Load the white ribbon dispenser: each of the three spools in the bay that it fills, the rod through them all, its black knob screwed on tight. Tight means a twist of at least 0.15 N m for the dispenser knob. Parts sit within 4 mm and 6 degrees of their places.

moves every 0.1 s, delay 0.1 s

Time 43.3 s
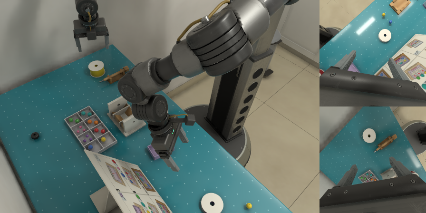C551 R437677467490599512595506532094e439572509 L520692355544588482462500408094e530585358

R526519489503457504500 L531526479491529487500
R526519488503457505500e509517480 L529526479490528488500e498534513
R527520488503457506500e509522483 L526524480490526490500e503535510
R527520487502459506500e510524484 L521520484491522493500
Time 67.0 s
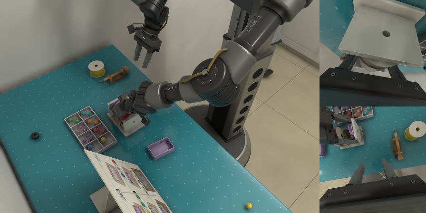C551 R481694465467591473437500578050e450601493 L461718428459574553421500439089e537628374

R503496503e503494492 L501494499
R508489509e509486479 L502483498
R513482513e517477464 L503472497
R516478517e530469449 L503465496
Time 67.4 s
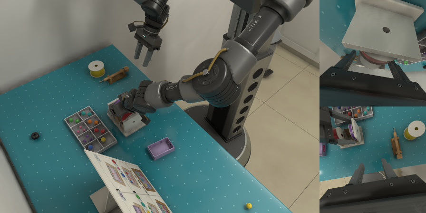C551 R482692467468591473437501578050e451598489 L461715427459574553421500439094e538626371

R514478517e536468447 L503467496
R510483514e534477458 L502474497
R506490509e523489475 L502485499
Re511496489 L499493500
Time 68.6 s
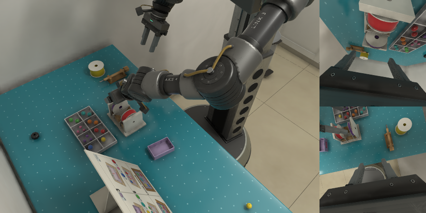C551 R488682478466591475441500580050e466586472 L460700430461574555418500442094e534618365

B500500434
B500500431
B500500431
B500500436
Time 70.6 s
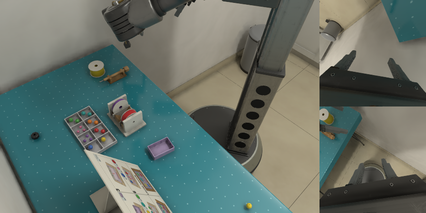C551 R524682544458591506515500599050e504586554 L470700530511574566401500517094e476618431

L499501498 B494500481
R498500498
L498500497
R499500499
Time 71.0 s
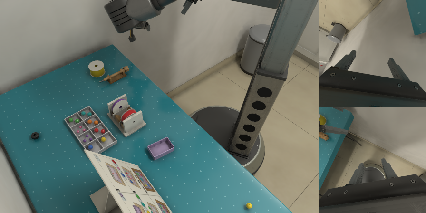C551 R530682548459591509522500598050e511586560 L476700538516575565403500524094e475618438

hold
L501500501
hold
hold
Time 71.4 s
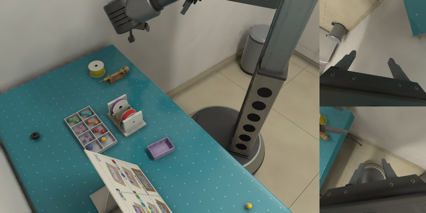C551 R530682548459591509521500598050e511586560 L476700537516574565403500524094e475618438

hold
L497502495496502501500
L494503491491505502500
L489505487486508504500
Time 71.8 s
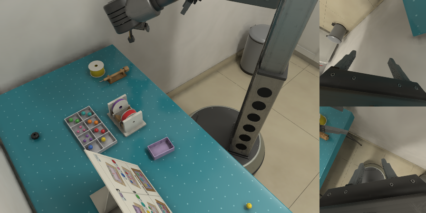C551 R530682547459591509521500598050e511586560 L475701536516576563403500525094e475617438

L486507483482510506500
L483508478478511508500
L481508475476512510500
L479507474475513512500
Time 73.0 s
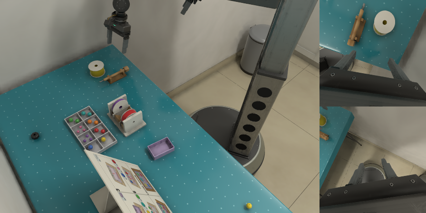C551 R530682548459591509521500598050e511585560 L450708508477595477429500571094e481604479

L477502479483513520500e516523507
L480502482486512518500e513522503
L483501485489510515500e510519500
L488501490492507512500e509515500
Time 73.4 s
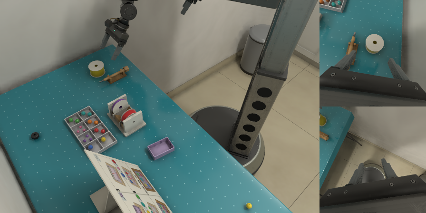C551 R530682548459591509521500598050e511586560 L440709499448577464443500582094e487613483

L493500494495504508500e506511499
L497500497498502504500
hold
hold
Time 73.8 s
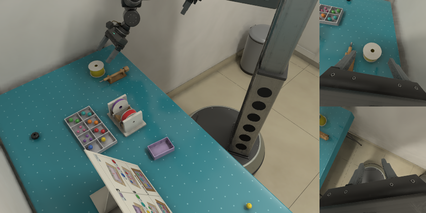C551 R530682548459591509521500598050e511586560 L436709496436567462449500586094e489617482

hold
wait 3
L496509498
L491519495e511518498
L487527492e517527497
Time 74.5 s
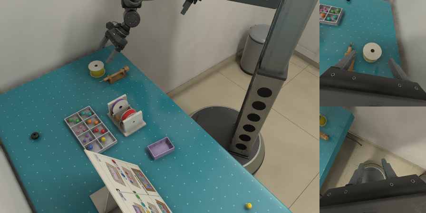C551 R530682548459591509521500598050e511586560 L435710496436567462449500586094e490618482

L485531491e525531501
L486528493500501501500e529529505
L488521494e525522504
L492516495e512514497
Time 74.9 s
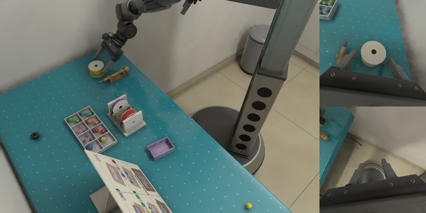C551 R530682547459591509521500598050e511586560 L430722493436567462449501586094e500630483

L493512494e501509490
L495506496e497505491
hold
hold
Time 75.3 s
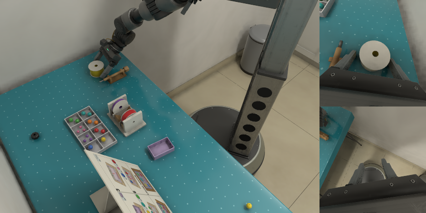C551 R530682548459591509521500598050e511586560 L427727490436567462449500586094e503634481

L500500501500500500460
L500500500500500500460
L500500499500500500460
L499500499500500500460
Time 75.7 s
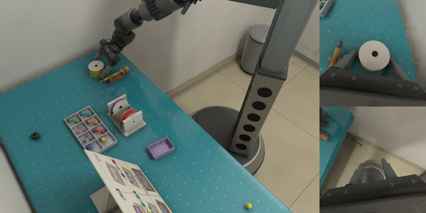C551 R530682548459591509521500598050e511586560 L427727491436567462449500586092e503635481

L499500500500500500460
L500500500500500500490
L501498501500500500490
L500491502500500500490e486492492
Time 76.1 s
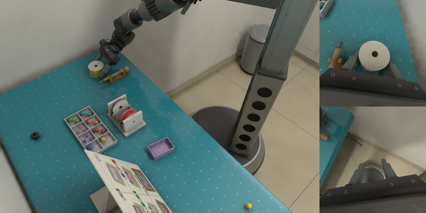C551 R530682547459591509521500598050e511586560 L427727491436567462449500586071e503634480

L500481501e471484481
L500472498
L500466498
L499468499
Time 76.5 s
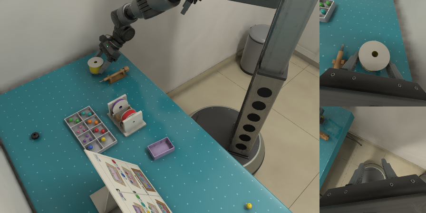C551 R530682548459591509521500598050e511586560 L427720491436567463450500587071e493629474

L499473500
L500484500
hold
hold
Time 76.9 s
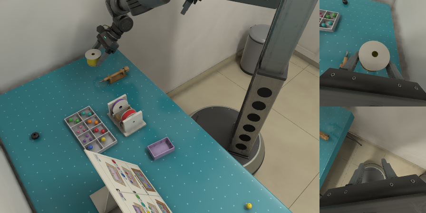C551 R530682548459591509521500598050e511586560 L427710491436567462450500586071e485622469

hold
R492503492500498501500 L503498496502504497500
R484507483500496502500 L506495490504508493500
R474512472501494503500 L509493482506512488500
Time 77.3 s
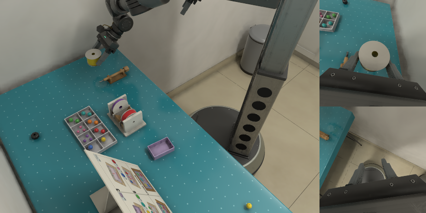C551 R529683546458590508520500598050e511586561 L427709490436568464451500587071e484622466

R467515464501492504500 L512492477507515484500
R460517458500489504500e505520520 L516490471507518481500
R457518457499486504500e511532534 L519490469506520478500
R455519459499483505500e511529530 L522490468505522476500
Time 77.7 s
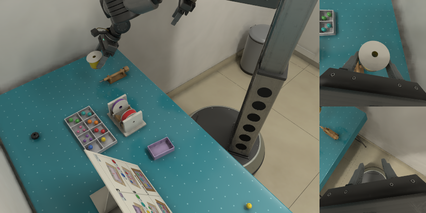C551 R515689532453588504509500600050e512591565 L432706481446583483471500596071e473613441

R454519460499481505500e511525522 L523490468504522476500e495471442
R453517459499479506500e508519515 L523491466502522476500
R453517459498477507500e509520512 L524491463499523475500
R453517462496476509500e510522510 L524491462497523475500
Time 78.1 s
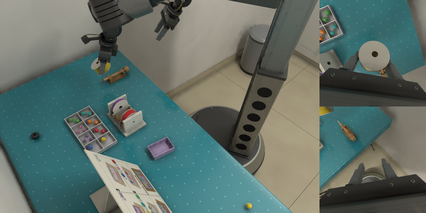C551 R496697515448585492483499599050e516602573 L441702467475597500502501600071e470601416

R454517466494476511500e511525507 L524490462495522475500
R459515473494478511500e512526503 L524490463493522476500
R466512478494480510500e512526501 L524489461491522477500
R476508484494485508500e511522501 L524491460490522478500
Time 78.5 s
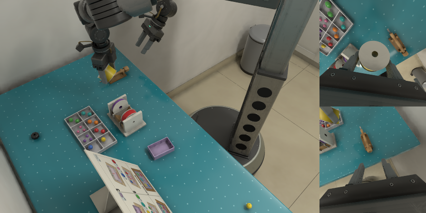C551 R475705500444576467449500586050e522615575 L452698449513599494538501592071e469594412

R485505489496490505500e509518501 L524493458488522478500e493492526
R493502495498495503500 L523496457486521480500e492496533
L520497459485520482500
L518498463486518485500
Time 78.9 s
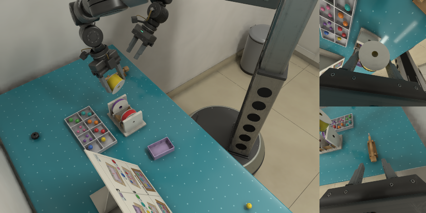C551 R469707496444571457439500579050e524619575 L461696434534590473562500579071e467592419

L515500469488515488500
L511501476490510491500e501507521
L507501484493507494500e501502517
L503499493
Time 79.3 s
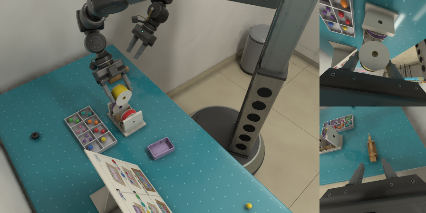C551 R469708496444571457439500579050e524619575 L467696421541577450577500564071e467596429

hold
L500500500
hold
hold
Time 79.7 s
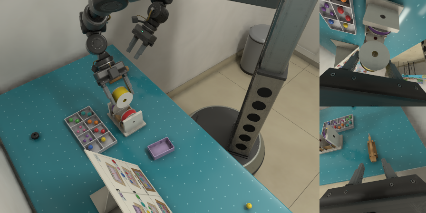C551 R469708496444571457439500579050e524619575 L468696419541574447579500561071e467596431

hold
hold
L501511500
L501523499
L501530499
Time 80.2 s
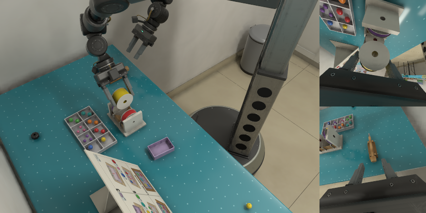C551 R469708496444571457439500579050e524619575 L468699419541574447579500561071e467597432

L500532500
L500530500
L500525501
L500519501
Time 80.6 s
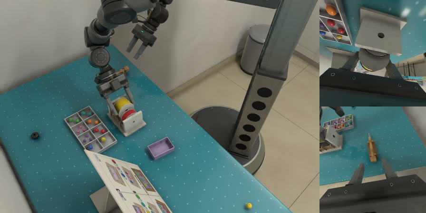C551 R469708496444571457439500579050e524619575 L468712418541574447579500561071e471610438

L500516500
L500509500
hold
hold
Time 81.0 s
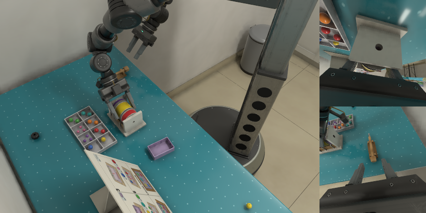C551 R469707496444571457439500579050e524619575 L468718419541574447579500561071e475617442

R496509496
R492519493499500500500
R489526490e511525477
R487529489e514528471
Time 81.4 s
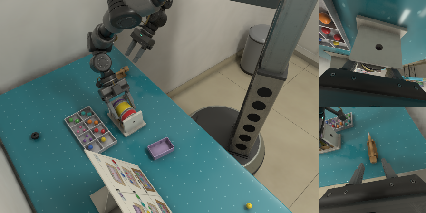C551 R466714493444570456439500579050e527625569 L468718419541574447579500561071e475617442

R488527490e513523469
R490521493e511518473
R493516495e510514479
R496512496e508511484
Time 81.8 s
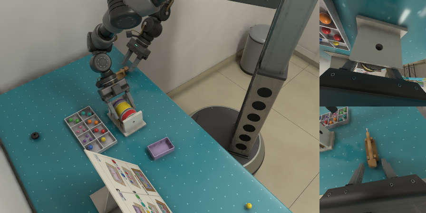C551 R462724490444571456439500579050e532634557 L468717419541574447579500561071e475617442

Re505506491
hold
R500500501
R500500500500500500460
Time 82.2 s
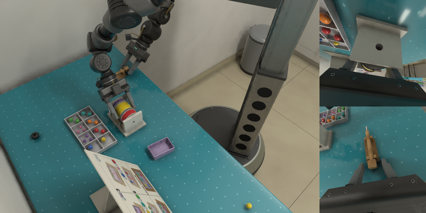C551 R461725489444570456439500579050e533635555 L468717419541574447579500561071e475617442

R500500500500500500460
R500500500500500500460
R500500500500500500464
hold
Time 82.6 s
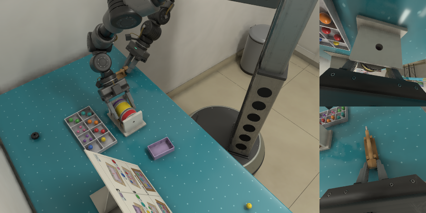C551 R461726490444570456439500579022e533635555 L468717419541574447579500561071e475617442

hold
R500498500
R500490500
R500480500
R500472501
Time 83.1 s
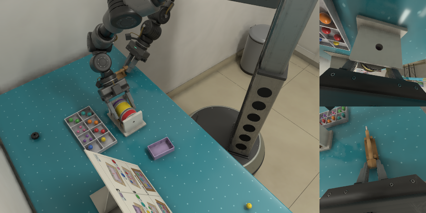C551 R461724489444570456439500579022e532634556 L468717419541574447579500561071e475617442

R499467500
R499469500
R500475500
R500486499
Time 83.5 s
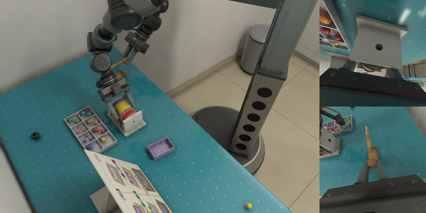C551 R461710490444571456439500579022e526625567 L468717419541574447579500561071e475617442

hold
hold
hold
L500501500500500500522
hold
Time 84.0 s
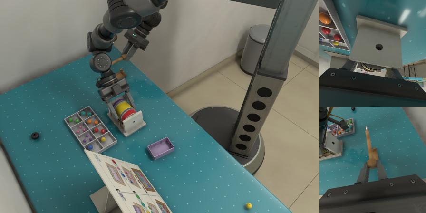C551 R461708489444571456439500579022e526625567 L468717419541574447579500561071e475617442

hold
hold
hold
hold
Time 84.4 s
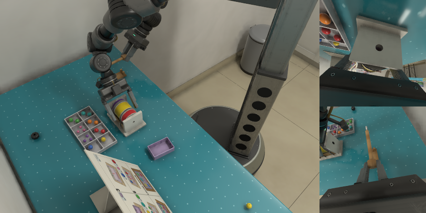C551 R461708489444571456439500579022e526625567 L468718418541574447579500561093e475617443

R501498501 L500497500
R503490501502500498500 L500489501
R505480502504500496500 L498480502
R507468502505500493500 L497471503
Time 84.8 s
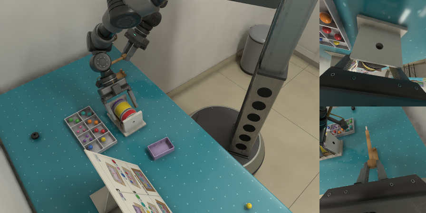C551 R461706490445571457439500579022e525624568 L468716419541574447579500561093e474615441

R509458502507500490500 L495466503501499500500
R512449502509500489500 L487465502505494504500
R514445503510500488500 L478469501509488508460
R513444503510500487500 L471477498512483512460
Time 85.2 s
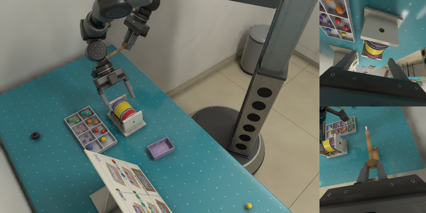C551 R465690491454581464439500579022e519610571 L465703420540577450577500563093e468601433

R513445503510500487500e483449483 L466484496514481515460
R512451503509500489500e487453482 L463487495514480517473
R510459502507500491500 L462487495513480518500
R508470502505500493500 L462486495511479520500
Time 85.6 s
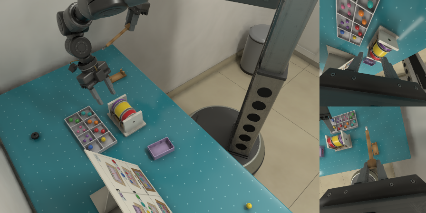C551 R470667492468592476439500579022e512590566 L451695419532592477558500582049e468589413

R505481502504500495500 L460485494510479521500
R503490501 L460485494508480521500
L459485493507479522500
L459485492505479523500
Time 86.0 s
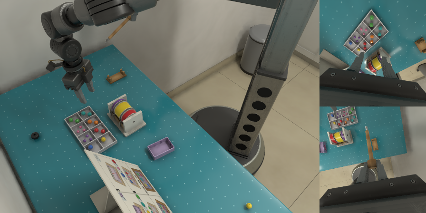C551 R473658493475595481439500579022e511582562 L434689416508600497531500595050e473584395

L459484491503479523500
L460483490501480523500
L460483489499480523500
L460483489498480523500e501499498
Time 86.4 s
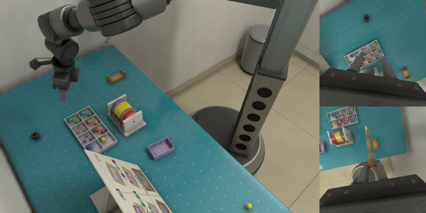C551 R473658493475595481439500579022e511582562 L414681412471596499496500600050e479582384

L461483489496480523500
L462483488494480522500
L465484488493481520500
L469485490493484517500
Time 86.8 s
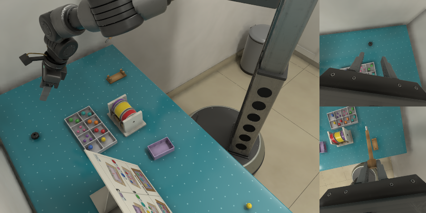C551 R473658493475595481439500579022e511582562 L400675407448584484470500596050e478583386

L475488492493486514500
L483492494494490510500
L490494497495494507500
L496497498
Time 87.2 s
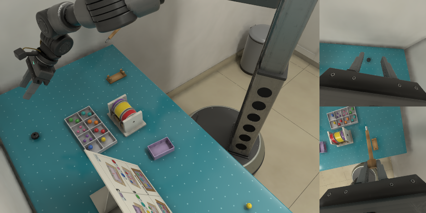C551 R473658493475595481439500579022e511582562 L388669403437569464451500587050e473586395

L499499499499499501500
hold
hold
hold
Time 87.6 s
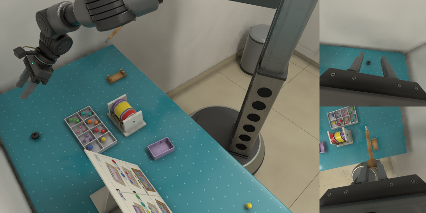C551 R473658493475595481439500579022e511582562 L387668403436567462449500586050e473586395

hold
hold
L500500501
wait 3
R500501500 L501501500
R500506500e500506500 L501506500e499505501
R501512500e500512500 L500512500e499512501
